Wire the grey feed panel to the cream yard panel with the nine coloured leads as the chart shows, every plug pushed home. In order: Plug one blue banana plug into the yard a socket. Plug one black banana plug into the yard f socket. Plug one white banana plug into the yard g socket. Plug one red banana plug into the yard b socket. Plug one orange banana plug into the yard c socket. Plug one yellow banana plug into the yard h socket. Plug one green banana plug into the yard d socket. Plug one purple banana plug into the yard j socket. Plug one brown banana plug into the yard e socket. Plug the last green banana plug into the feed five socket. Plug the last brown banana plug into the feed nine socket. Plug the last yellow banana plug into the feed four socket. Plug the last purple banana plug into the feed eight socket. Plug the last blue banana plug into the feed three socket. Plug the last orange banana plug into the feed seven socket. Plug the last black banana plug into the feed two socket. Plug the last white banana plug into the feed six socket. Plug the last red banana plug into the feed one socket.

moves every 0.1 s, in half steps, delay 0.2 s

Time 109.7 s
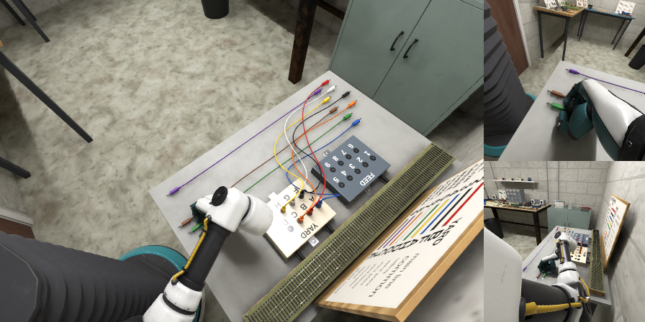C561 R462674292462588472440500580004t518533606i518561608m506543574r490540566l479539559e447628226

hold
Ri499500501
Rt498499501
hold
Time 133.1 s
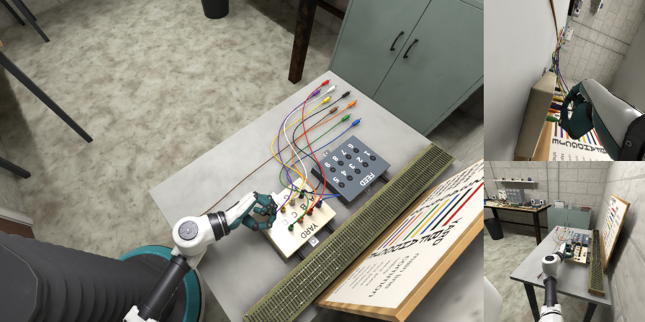C561 R515656293593529477529483594000t517538607i519553608m507545563r490543556l478542551e423638214

R488488503498500504500t501493501i499508501r500499504
R479482509499498508500t500495500l500500502
R469476513497494518500t500499499i500501500r500500502
R460476512496490531500
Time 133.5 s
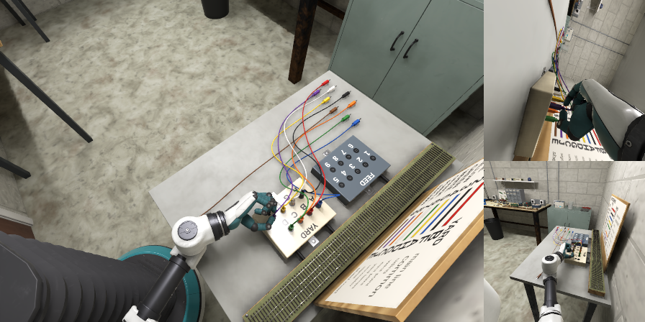C561 R513655294592530477529483594005t518532607i518561608m507543573r490541562l478539556e422638214

R454476511494486541500r500500502l501500502
R447482512492482549500r500500502
R440486514492478555500
R435492514491476557500l500500501
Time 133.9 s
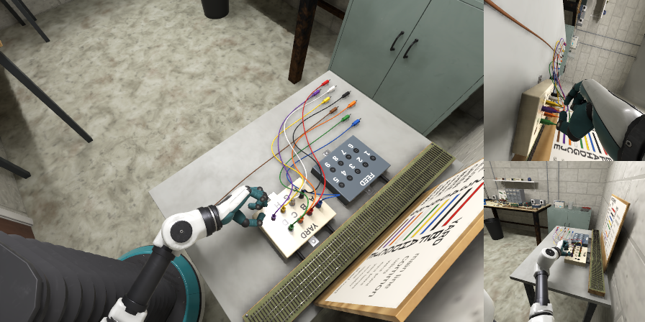C561 R506651296585549482525492596005t518532606i518562608m507544574r490541564l478539558e417640216

R434494511491476557500r500499501
R435500510490476559500
R437504506490476559500
R438506504490478559500
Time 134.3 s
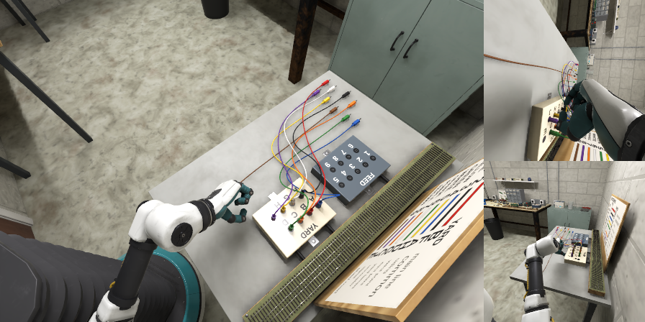C561 R493651298564576491510504599005t518532606i518562608m507544574r490540566l478539559e422639218

R438510502490478559500
R438514502491478562500
R439516500491478562500
R440520499490480561500
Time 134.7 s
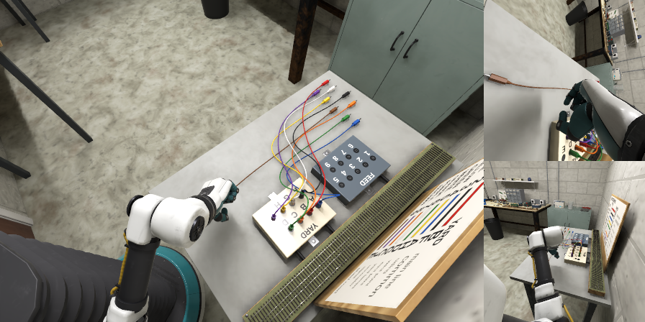C561 R479654299532595493490511599005t518532606i518562608m507544574r490540566l478539559e434635216

R442522497490480559500
R445528496490480559500
R448532495490480559500
R453536493492482555500
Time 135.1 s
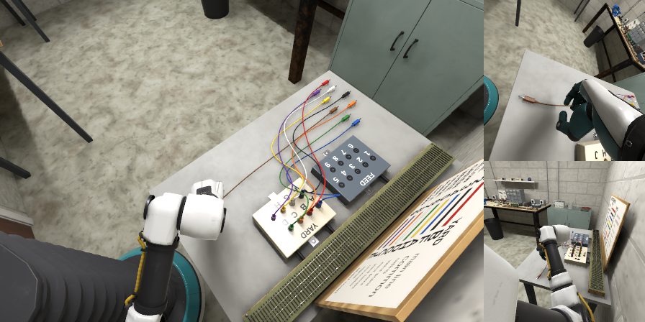C561 R466658299495599489471509595005t518532606i518562608m507544574r490540566l478539559e443630215

R464536492493486547500
R479536489494490534500
R488534486496494520500
R494524489498496510500
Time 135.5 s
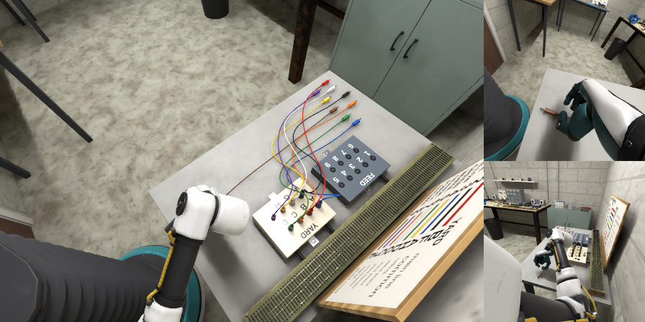C561 R456665297463591481457502590005t518532606i518562608m507544574r490540566l478539559e445629219

hold
hold
hold
hold
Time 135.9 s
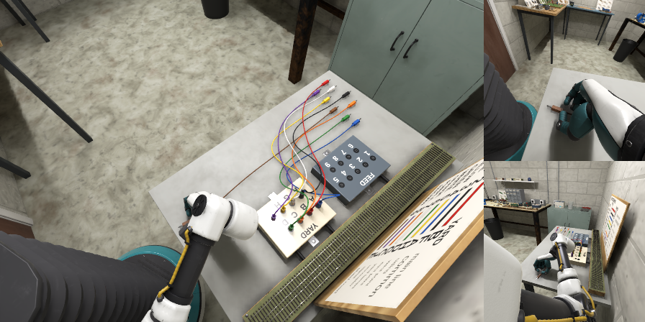C561 R455669295458588479455500589005t518532606i518562608m507544574r490540566l478539559e445629219

hold
R499498502
hold
R499498502
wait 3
R498508499
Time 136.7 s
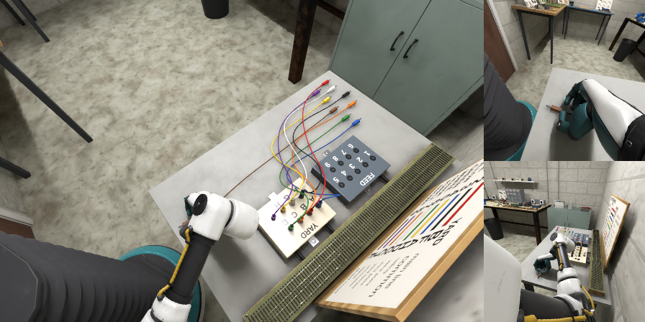C561 R456669296458588479455500589005t518532606i518562608m507544574r490540566l478539559e445629219

R496516498
R496522498
R498520499
R498518499
R499512502
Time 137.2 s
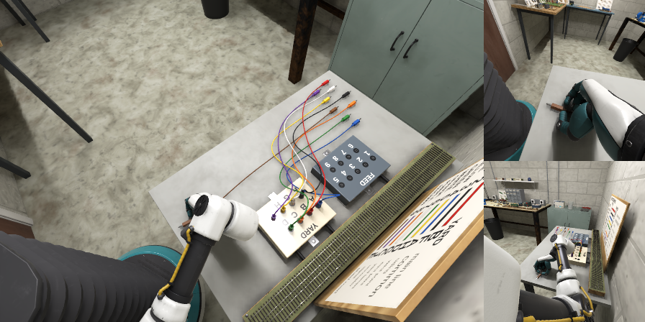C561 R455673295458588479455500589005t518532606i518562608m507544574r490540566l478539559e444630220

R498508499
hold
Ri499500501
Rt498500501
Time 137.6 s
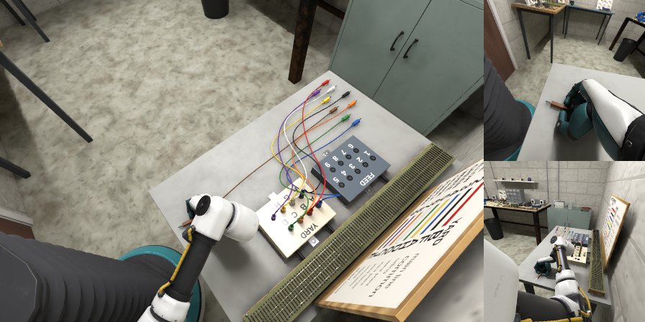C561 R456674296458588479455500589005t519532606i518561607m507544574r490540566l478539559e443630221

Ri499500502
Rt499505501i500496501
hold
Ri500496500
Ri501496500
Rt499497500i500500501
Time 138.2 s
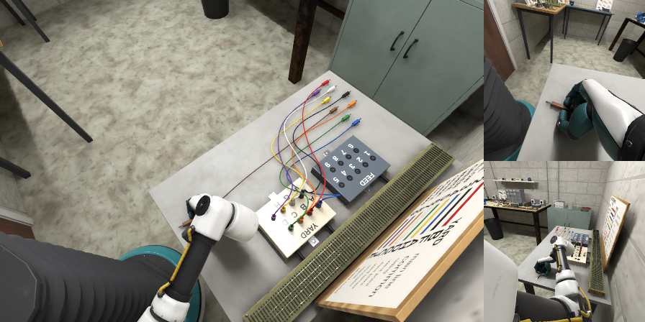C561 R456674296458588479455500589000t519536606i518558607m507544574r490540566l478539559e443630221

Rt499501498i501496498m500500499r500500499l501500499
Rt499507496i501492496m500500497r500500497l501500497
Rt500511495i502489495
R499502497m500500497r500500497
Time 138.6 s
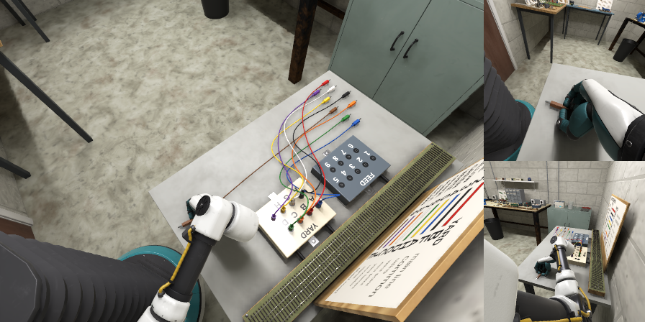C561 R456674296458588479455500589000t519536605i519556606m507544573r490540566l479539559e443630221

R498494499m500500497r500500497l501500498
R496484500t500510495i500491496m500500497l501501498
R497470501m500500497r500500497l501501498
R498458499t501507497i499494497m500500497r500500497l500500498
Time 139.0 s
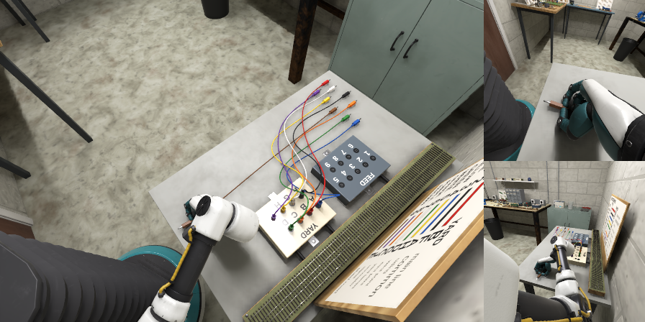C561 R456674295458588479455500589000t518538605i522553606m507544569r490540562l479539556e443630220

R498450499t501504499i500496499m500500497l500500498
R496458498m500500497r500501497l500500498
R497476501m500500497l500501498
R497490501t501506497m500501498
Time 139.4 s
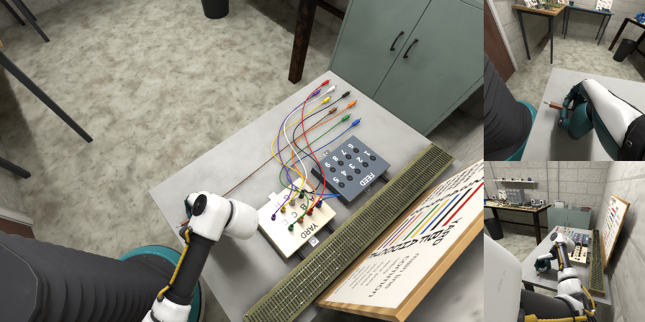C561 R456667295458588479455500589000t518538606i519554607m507544565r490540559l479540553e446628218

hold
Rr500501499l500501499
R498496499499502497500
R503486499500506489500
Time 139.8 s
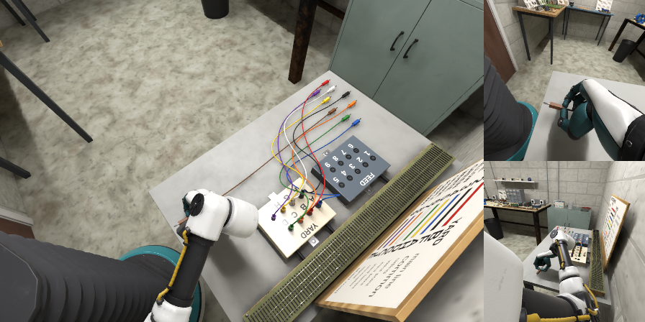C561 R456665295458588479455500589000t518538606i520554608m507545563r490541557l479541551e447628218

R510472498499512476500r499502499
R526460494499520461500
R541456491499526450500i501494497
R551460487499528445500t501508496i501493496
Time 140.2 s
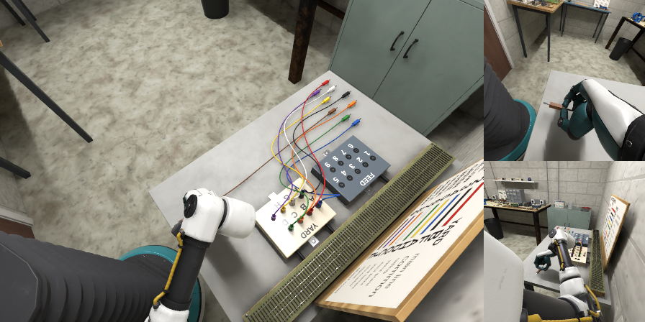C561 R458662295466592481460505592000t518538606i520554608m507545563r490542556l478542551e447628214

R556466487500528444500i501492495
R560470486498530443500t501510495i501491495
R564474488499530441500t501511494i501490494
R562478487498530443500t502512493i501489493
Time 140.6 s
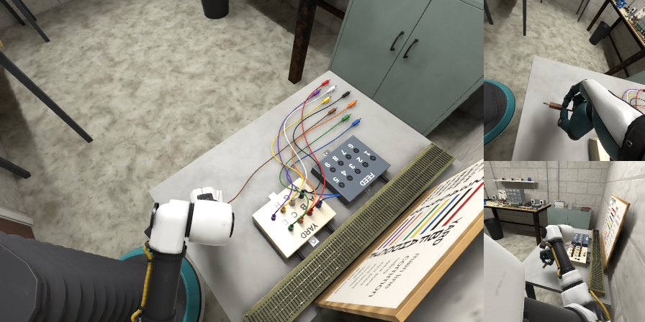C561 R469655293498599484483515597000t517538606i520553607m507545563r490543556l478542551e444629209

R562480487496530442500
R564482488497530440500
R564486488497530440500
R565488486497530440500
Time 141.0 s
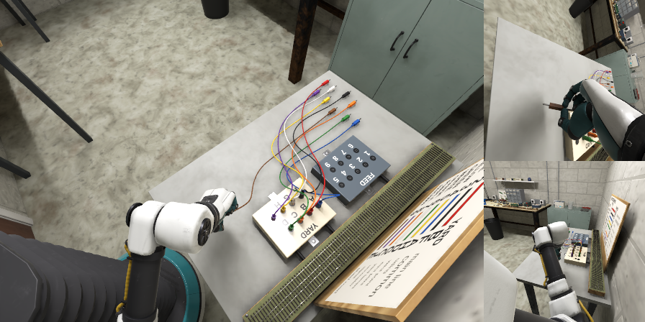C561 R483651290532593480510518598000t517539606i520553607m507545563r490543556l478542551e433635214

R565490484497530440500
R565494484497530440500
R565496484496530442500
R565498484497530440500
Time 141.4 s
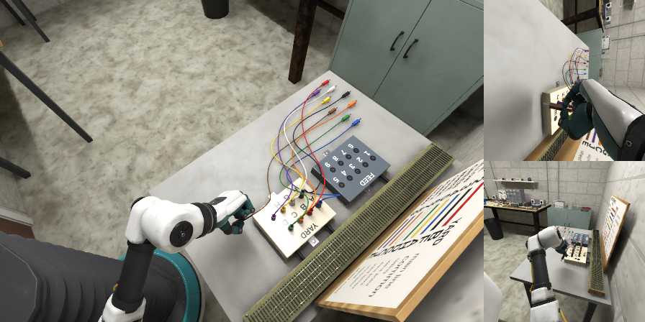C561 R498647287560574470535509593000t517539606i520553607m507545563r490543556l478542551e423638218

R563502485496528442500
R556506487497524446500
R548508490497520455500
R537512490499516467500
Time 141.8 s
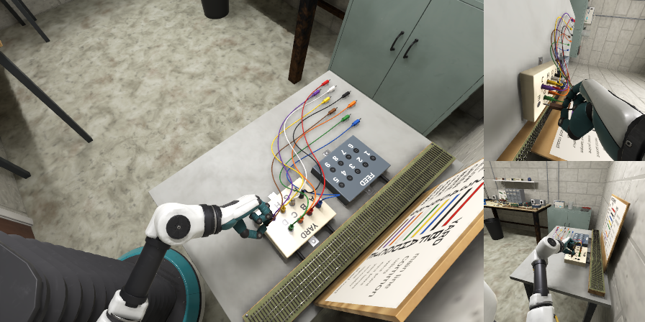C561 R511646283576548455554493584000t517539606i520553607m507545563r490543556l478542551e422639219

R527514492499512476500t502510495i501491495
R516514494499506487500t501506497i500494497
R505512498t501505498i500495498
R498510499
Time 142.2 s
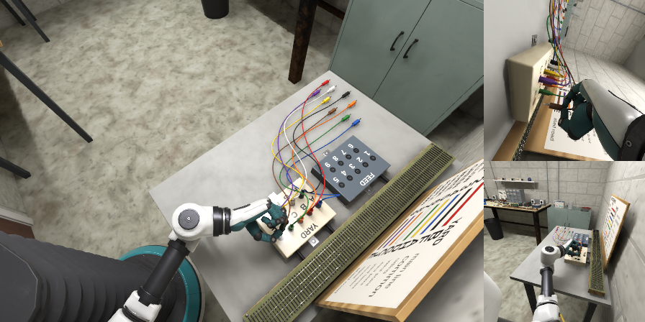C561 R519648280579531447560482578000t517538606i520553607m507545563r490543556l478542551e425638220

R496506498
R498502499t502506497
R497500501
hold
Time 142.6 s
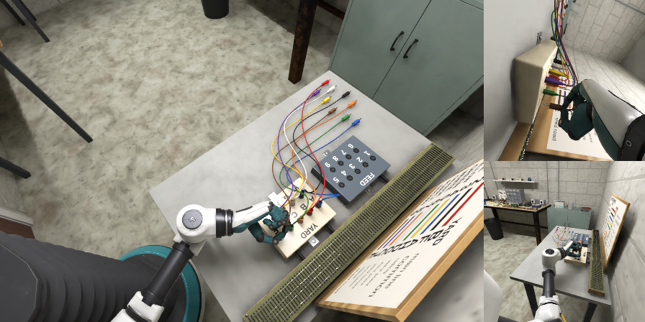C561 R519651280579530446560482578000t516538606i519553608m507545563r490543556l478542551e425638220

R497498501
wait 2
R496498500
R495500502
R493502501
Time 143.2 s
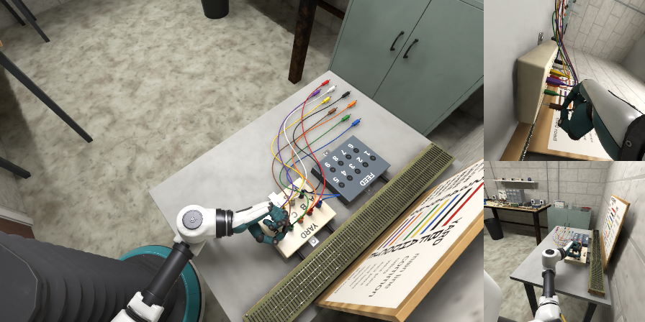C561 R519651280579530446560482578000t517538606i519553608m507545563r490543556l478542551e425638220

R495502502
R496504500
R498506499
R500508500501500503500
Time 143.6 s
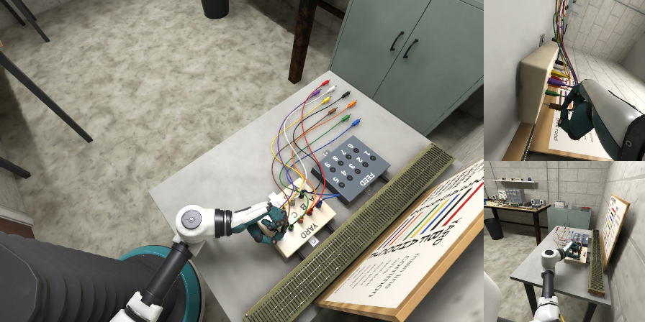C561 R518652280579530446560481578000t517538606i519553608m507545563r490543556l478542551e424638220

R503508499502498505500t501507497i501494497
R500504500502498505500t502508496i502493496
Rt502510495i502492495
Rt503511494i502490494
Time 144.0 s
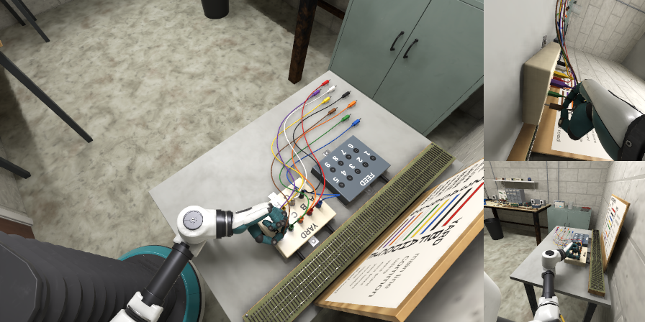C561 R519653280579533447560482578000t516538606i519553608m507545563r490543556l478542551e425638220

R498502499t502512493i500489493
Rt502513493i501488493
hold
hold
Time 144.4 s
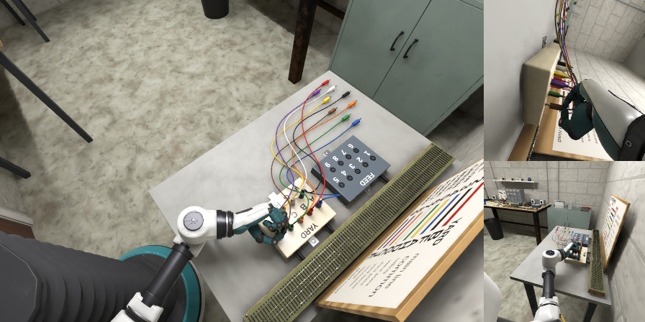C561 R519653280578533448560482578000t516539606i520553608m507545563r490543556l478542551e425638220

hold
R498506499
R498510499
R497516497
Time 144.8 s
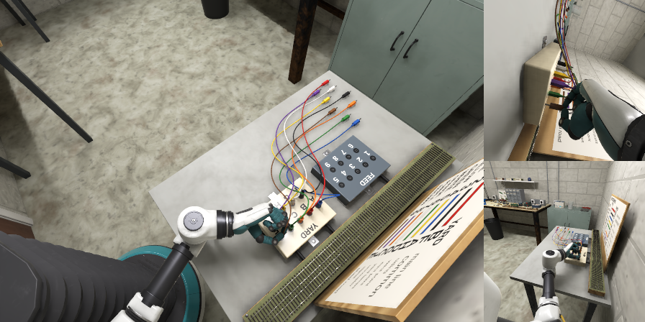C561 R519654280579533448560482578000t516539606i519553608m507545563r490543556l478542551e425638220

R497520497
R497520497
R497522497
R497522497
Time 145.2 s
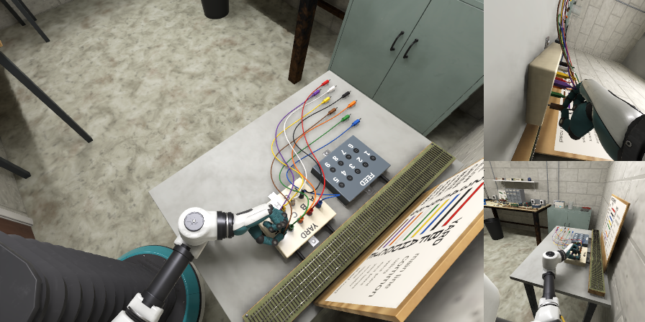C561 R519655280579533448560481578000t515539606i519554608m507545563r490543556l478542551e425638220

R497524497
hold
hold
R496508498
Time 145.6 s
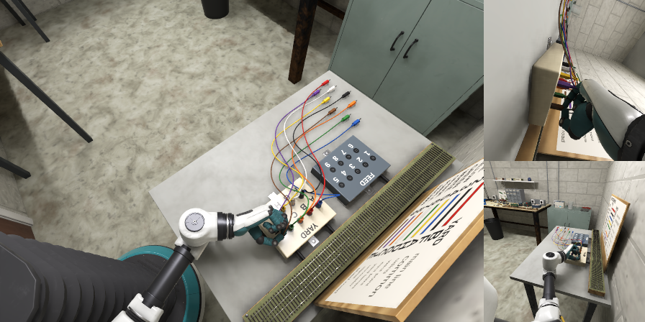C561 R519656280579533448560481578000t515539606i519554608m507545563r490543556l478542551e425638220

R498500499
R498496499
R500492500
R497492501
hold
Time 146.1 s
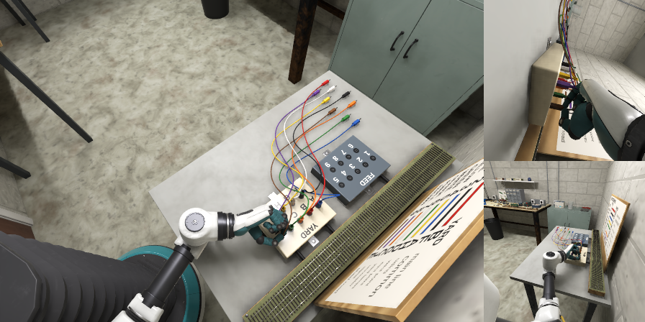C561 R519656280578534448560482578000t516539606i519553608m507545563r490543556l478542551e425638220

hold
R497496501t503511493i502490493m500500501r500500501l500500501
R497498501t502504497i501497497m500498503r500500503
R496496500t501496500i499505499m499499509r500498507l501498505
R495494502t501494501i499508500m499501508r500498508l501498507
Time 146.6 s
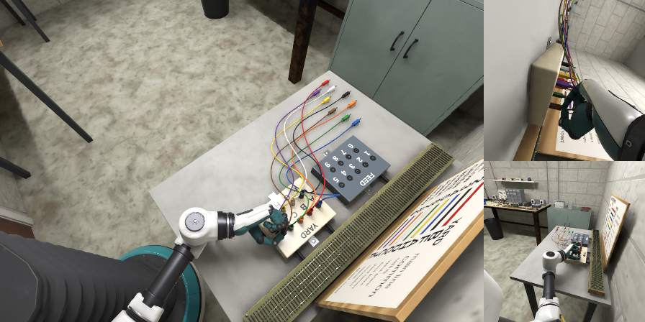C561 R519656280578533447560482578000t517539606i520553608m507545563r490543556l478542551e425638220

R491486507t500493501i498508500m500500506
R487476516t500496501i499506501m500500502r500499503l500499504
R480462537t500499500m500500502r500500502l500500502
R473450558i500500501m500500502
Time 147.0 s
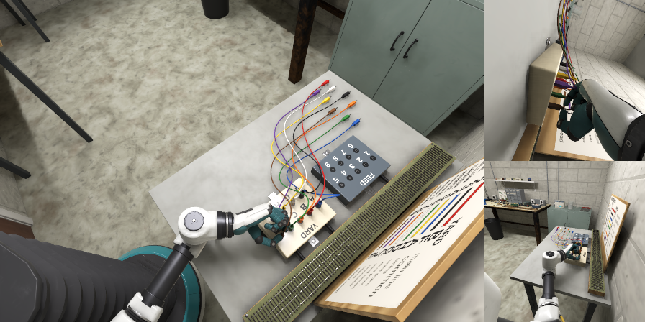C561 R518654281578533447560482578005t518533607i518561607m506544572r490541564l479540558e424638221

R472446573i500498500r500500501
R473448573
R478456562
R483466545
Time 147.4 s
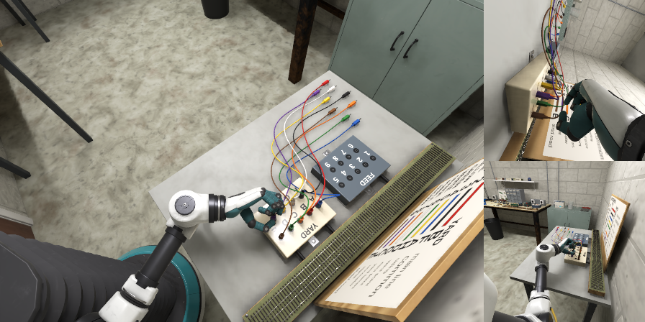C561 R513646292578533447560482578005t518532607i518562608m506544574r490541566l478539559e420638233

R490480524
hold
hold
hold
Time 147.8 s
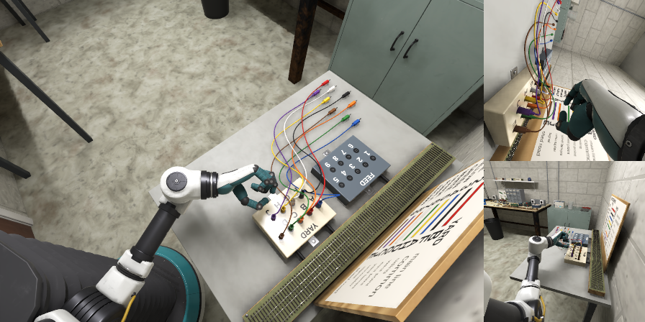C561 R511640300578533447560483578005t518533607i518562608m506544574r490541566l478539559e419637239

hold
hold
R496496498
hold
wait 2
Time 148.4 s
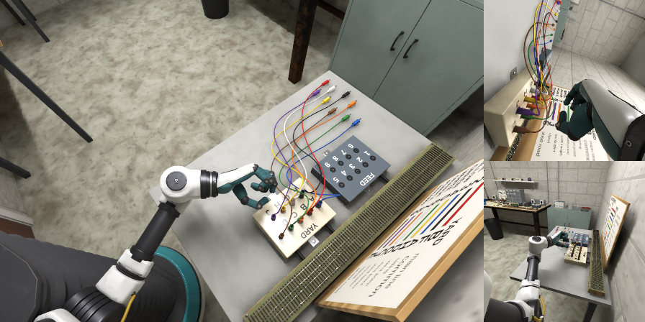C561 R511640300578533447560482578005t518533607i518562608m506544574r490541566l478539559e419637239

R503496503510502507500
R512494507520506515500
R520490515534508527500
R523490523543510538500
R518486534548508542500
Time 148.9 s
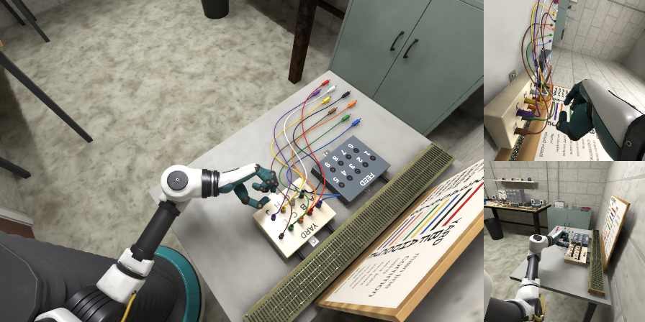C561 R512640301575542449563480575005t518533607i518562608m506544574r490541566l478539559e421636242

R512482544549506544500
R501476555547502548500
R491466562547498548500
R482456568544494549500
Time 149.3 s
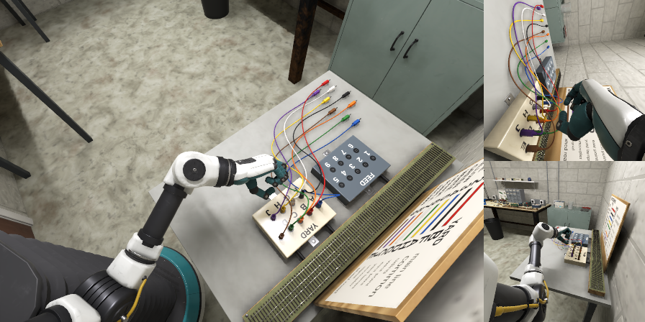C561 R515640308555575465573477565005t518533607i518562608m506544574r490541566l478539559e429631249

R473446575544490549500
R465434578542484550500
R453426580540480549500
R446416577536476548500
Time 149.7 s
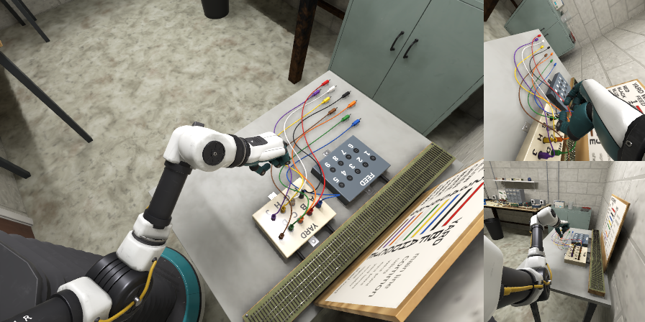C561 R511633323527596492576483562005t518533607i518562608m506544574r490541566l478539559e437624257

R439412572533472544500
R431408566532468544500
R426410558529466540500
R427418545525466534500
